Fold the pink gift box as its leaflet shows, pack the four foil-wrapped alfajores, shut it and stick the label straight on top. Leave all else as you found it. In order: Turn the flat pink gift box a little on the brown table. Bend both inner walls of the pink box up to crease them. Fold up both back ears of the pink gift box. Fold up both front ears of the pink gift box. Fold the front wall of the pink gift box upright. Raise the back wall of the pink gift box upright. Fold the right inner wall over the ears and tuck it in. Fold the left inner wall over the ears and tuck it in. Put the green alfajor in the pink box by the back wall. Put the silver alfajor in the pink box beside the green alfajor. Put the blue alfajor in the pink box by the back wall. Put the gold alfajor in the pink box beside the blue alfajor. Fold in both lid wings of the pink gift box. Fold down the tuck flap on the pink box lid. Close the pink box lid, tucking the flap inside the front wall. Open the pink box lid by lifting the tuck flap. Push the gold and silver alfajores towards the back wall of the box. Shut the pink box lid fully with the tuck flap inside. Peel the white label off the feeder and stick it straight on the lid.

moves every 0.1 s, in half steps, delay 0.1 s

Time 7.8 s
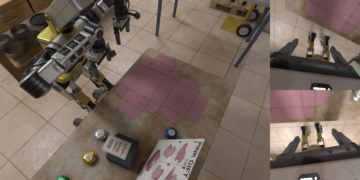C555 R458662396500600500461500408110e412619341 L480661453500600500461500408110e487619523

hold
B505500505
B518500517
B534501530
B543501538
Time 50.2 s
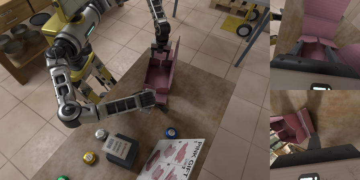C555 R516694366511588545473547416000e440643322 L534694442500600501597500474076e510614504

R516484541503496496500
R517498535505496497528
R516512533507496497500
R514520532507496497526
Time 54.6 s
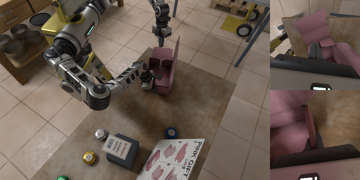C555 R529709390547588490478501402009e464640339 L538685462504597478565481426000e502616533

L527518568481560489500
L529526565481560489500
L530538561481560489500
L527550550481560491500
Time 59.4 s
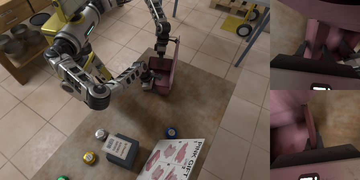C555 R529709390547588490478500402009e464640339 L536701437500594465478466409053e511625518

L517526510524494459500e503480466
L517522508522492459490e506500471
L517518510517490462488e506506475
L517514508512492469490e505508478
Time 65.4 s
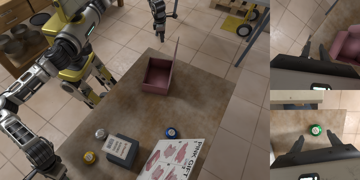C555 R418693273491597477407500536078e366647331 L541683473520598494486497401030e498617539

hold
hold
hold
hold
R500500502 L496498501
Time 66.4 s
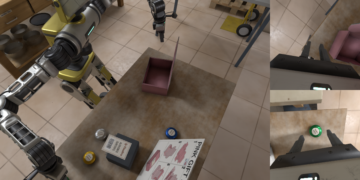C555 R417694273491597476408500538078e366647331 L540682473520598494486497401030e498617540

R501560496
R499574494
R499568494
R501548494
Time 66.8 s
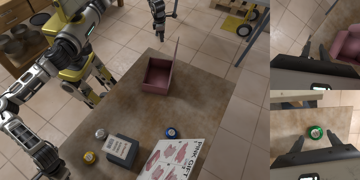C555 R418702273491597476408500538078e367648331 L540682473520598494486497401030e498617540

R501526496500500500497
hold
R498502500500500500497
hold
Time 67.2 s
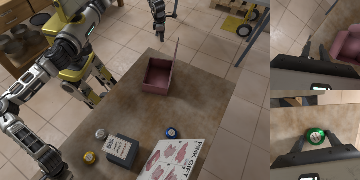C555 R417711272490597476408500538075e368648330 L540682473520598494486497401030e498617540

R500500500500500500497
hold
R500500500500500500497
hold
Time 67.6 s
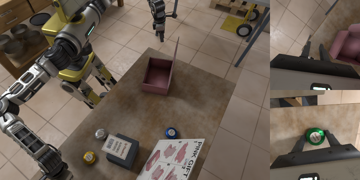C555 R417711272490597476408500538069e367648330 L540682473520598494486497401030e498617540

R500500500500500500497
Re500510502
R500500500500500500497
hold
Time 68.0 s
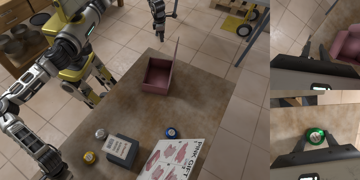C555 R417711272490597476408500538063e367649330 L540682473520598494486497401030e498617540

R500500500500500500497
hold
R500500500500500500497
hold
R500498500
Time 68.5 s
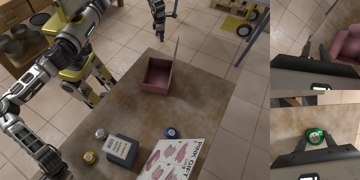C555 R417711272490597476408500538057e367649331 L540682473520598494486497401030e498617540

R500492500
R504482503500498500497
R520460517503482496496
R537438536505464495508
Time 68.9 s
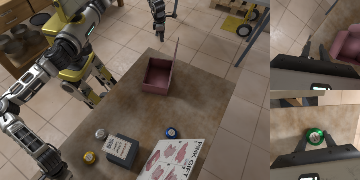C555 R418708272491597476407500536055e367649331 L540682473520598494486497401030e498617540

R551434554505460495500
R561442565505466495500e502502498
R569450570505470497500e511504491
R572456575503470496500e518496486
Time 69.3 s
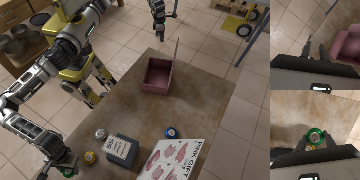C555 R428696282501598478401504513055e366648332 L540682473520598494486497401030e498617540

R574462579501472496500e525494483
R571466581500472498500e529492480
R569470580502474498500e534486476
R571474583502474498500e540482473
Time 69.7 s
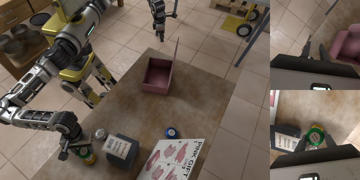C555 R445687301508598479401506489055e371647328 L540682473520598494486497401030e498617540

R569476584500474498500e548482472
R569476586500474498500e557478472
R568480588500476498500e564474473
R568484588500476498500
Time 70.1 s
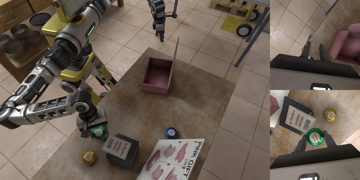C555 R460682320513597482405507470055e381643322 L540682473520598494486497401030e498617540

R566486588500476498500
R566486588500474498500
R566488588498474498500
R566492590498476500500
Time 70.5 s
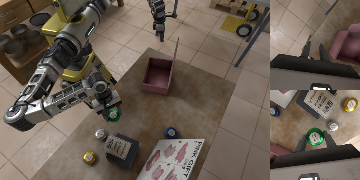C555 R475679339517597484412507453055e398636317 L540682473520598494486497401030e498617540

R566492590498476500500
R568494590500476498500e607462515
R566496588500476498500
R566498588498476500500
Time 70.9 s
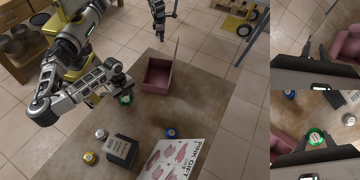C555 R489677358520597486422507438055e422628318 L540682473520598494486497401030e498617540

R568500588498476500500
R568502588498474500500
R569502586498474500500e593482556
R569504586498474500500e586486561
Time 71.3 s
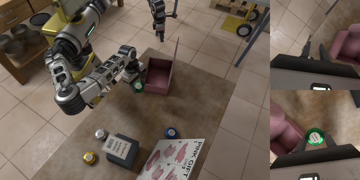C555 R502677375522597487433505426055e444623326 L540682473520598494486497401030e498617540

R571508585496472499500e582492566
R571514585496470499500
R570520579496466499500
R567526570496464499500
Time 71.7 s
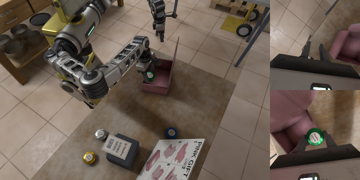C555 R517679393523597489450503414055e463621340 L540682473520598494486497401030e498617540

R550528547496468499500
R529526522498474500500
R511516506500484500500
R504504499
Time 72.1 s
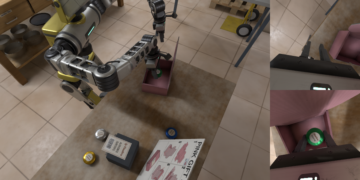C555 R528686404525597493472500404055e472625350 L540682473520598494486497401030e498617540

hold
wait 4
R498500500
hold
hold
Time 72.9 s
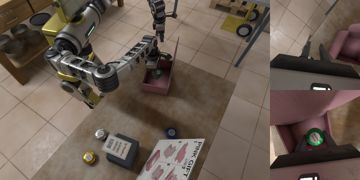C555 R528686404525597493474500404055e472625350 L540682473520598494486497401030e498617540

hold
R514526498
R529554496500498500500
R529570496
R521572495500498500500
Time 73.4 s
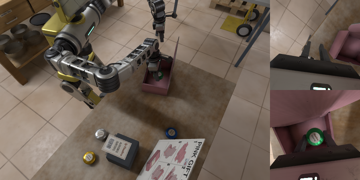C555 R531691404525597494474500403055e473628351 L540682473520598494486497401030e498617540

R515574496
R515570496500498498500
R510548497
R506522499500498500515
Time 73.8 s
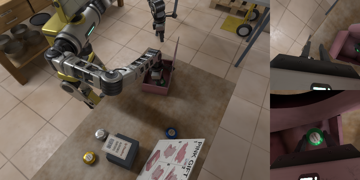C555 R535707403525597494475500403055e475637353 L540682473520598494486497401030e498617540

R502506500
R500502500
hold
hold
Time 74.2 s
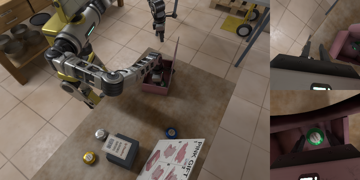C555 R536710403525597494476500403070e475639354 L540682473520598494486497401030e498617540

hold
R492458503
R483416504
R479398505
R476404501500502500508
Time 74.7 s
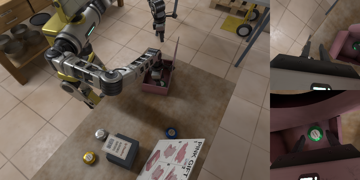C555 R534701403525597494476500403070e474634352 L540682473520598494486497401030e498617540

R463416475500502502500
R445432444501504504500e451458445
R430458425501506504500
R420480420501506504500
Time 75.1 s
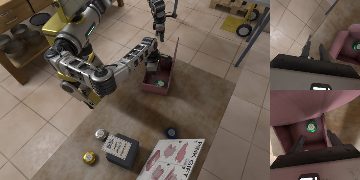C555 R526683398524597494474500403078e468624345 L540682473520598494486497401030e498617540

R416494420501504504500
R414498419501504504500
R414502419501504504500
R415504417
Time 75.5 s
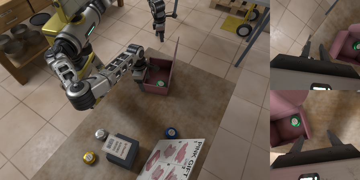C555 R508680381522597494471501404078e450624329 L540682473520598494486497401030e498617540

R413506417499502504500
R412506419499504506500
R414506421
R416506420501504504500
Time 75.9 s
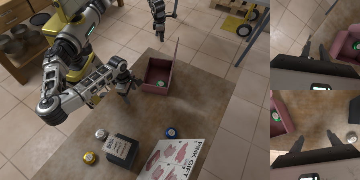C555 R490681363520598494469501405078e425629318 L540682473520598494486497401030e498617540

R414506419
R414506419499504504500
R416508420499504504500
R416514422501504504500
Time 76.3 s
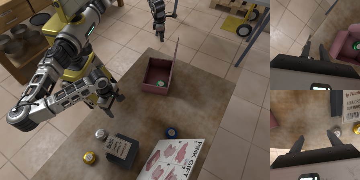C555 R471682346518598494467501406078e398637317 L540682473520598494486497401030e498617540

R420528422501506504500e395542540
R427542427499506506500e420536539
R454548451499504506500e452520526
R477546475
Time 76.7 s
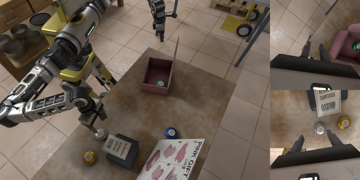C555 R454687330515599495463501407078e375645325 L540682473520598494486497401030e498617540

R495528491500502502500
hold
hold
hold
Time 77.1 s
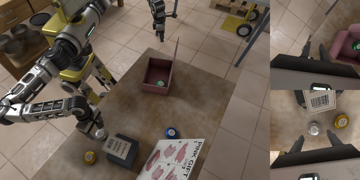C555 R452694327513599495462500408078e373645327 L540682473520598494486497401030e498617540

hold
R504530501
R506562499
R508574497
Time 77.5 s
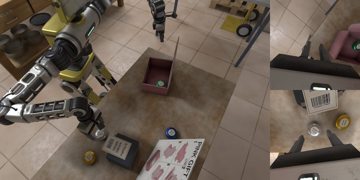C555 R452698327513599495462500408078e373645326 L540682473520598494486497401030e498617540

R508568497
R506548499
R502526498
hold
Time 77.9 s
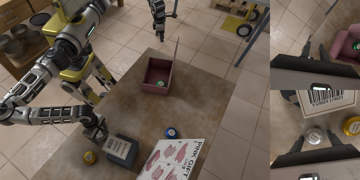C555 R454711326513599495462500408078e376643325 L540682473520598494486497401030e498617540

hold
R502500500500500500497
R502500500500500500496e498510502
R500500500500500500497e498508502
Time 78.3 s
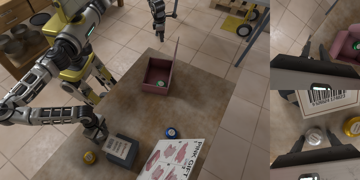C555 R454711326513599495462500408075e376643325 L540682473520598494486497401030e498617540

hold
R500500502500500500497
hold
R500500500500500500497
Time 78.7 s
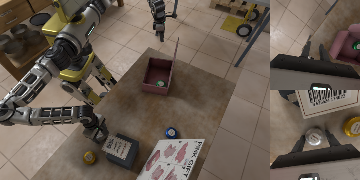C555 R454711326513599495462500408069e376644325 L540682473520598494486497401030e498617540

hold
R500500500500500500497
hold
R500500500500500500497
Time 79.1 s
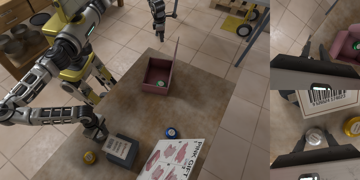C555 R454711326513599495462500408063e376644325 L540682473520598494486497401030e498617540

hold
R500500500500500500497
hold
R500500500500500500497
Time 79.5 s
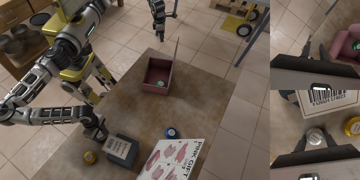C555 R454711326513599495462500408057e376644325 L540682473520598494486497401030e498617540

hold
R500498500
R500492500
R502482502
R516454518500498500497
R533428541500496500508
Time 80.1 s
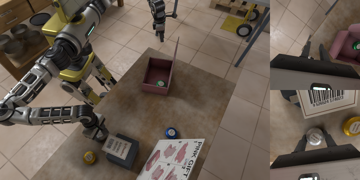C555 R454709326513599495462500408056e375644325 L540682473520598494486497401030e498617540

R550430562500494500500
R560446577500494500500
R565462584
R569468586500496500500
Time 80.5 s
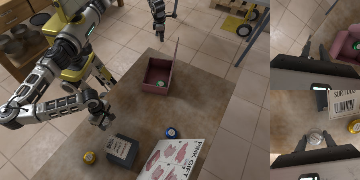C555 R463696338513599495465500406055e387641320 L540682473520598494486497401030e498617540

R568472588502496500500e621458487
R568474588502496498500
R569474586
R568476588500496500500
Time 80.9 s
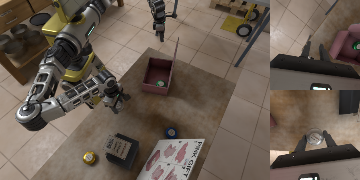C555 R476690355513599495467500406055e413632316 L540682473520598494486497401030e498617540

R566476588
R568474590500496498500e613462546
R568474588502496498500e603464555
R568476588
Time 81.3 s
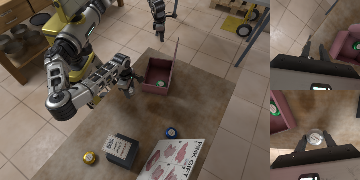C555 R493684376513599495470499405055e440624323 L540682473520598494486497401030e498617540

R568478588500496500500
R571484587500494500500
R573496585500494498500
R572512577500494498500
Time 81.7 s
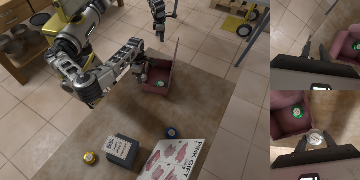C555 R506680393513599496472499404055e460619338 L540682473520598494486497401030e498617540

R554528550
R531536523500496498500e523514525
R514526504e507506507
hold
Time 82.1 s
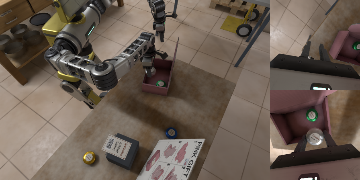C555 R519684407513599496475500403055e471622350 L540682473520598494486497401030e498617540

hold
hold
R500528498
R502560500
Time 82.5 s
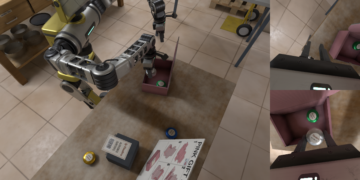C555 R520686407514599496476500403055e471622350 L540682473520598494486497401030e498617540

R502574500
R502572498
R502570498
R500566500
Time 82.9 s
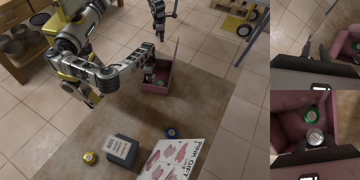C555 R520700407514599496476500403055e473629351 L540682473520598494486497401030e498617540

R500546500
R502524500500500500515
R502508500
hold
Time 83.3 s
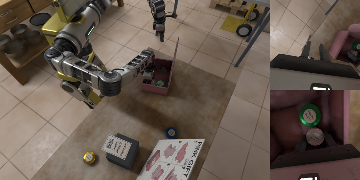C555 R521710406514599496476500403070e474635352 L540682473520598494486497401030e498617540

hold
hold
hold
R500458500
R498416500
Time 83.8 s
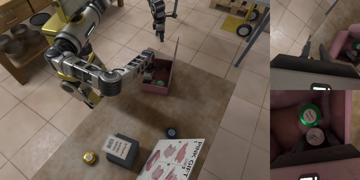C555 R520710407514599496476500403070e474635352 L540682473520598494486497401030e498617540

R498396500
R497404493500502500508
R493424463500508498500e470454471
R490448426499516496500e454466451
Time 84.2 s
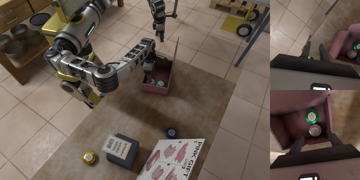C555 R520689405515599496475500403078e471625350 L540682473520598494486497401030e498617540

R492476402497520493500
R499498395497520493500
R505510392497518493500
R509512392497518495500
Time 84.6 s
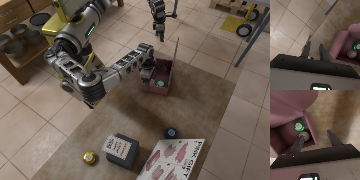C555 R519684387518598493463500407078e461622338 L540682473520598494486497401030e498617540

R515514393497520495500
R521512394495520493500
R527508395495522493500
R535504398495524493500
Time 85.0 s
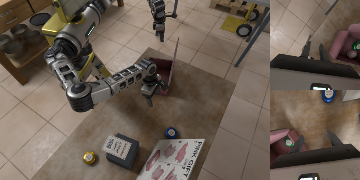C555 R522687361521597487449500414078e452625330 L540682473520598494486497401030e498617540

R542502401493524493500e502502500
R550502406493526493500e511500508
R557506413493528491500
R558516421493530491500
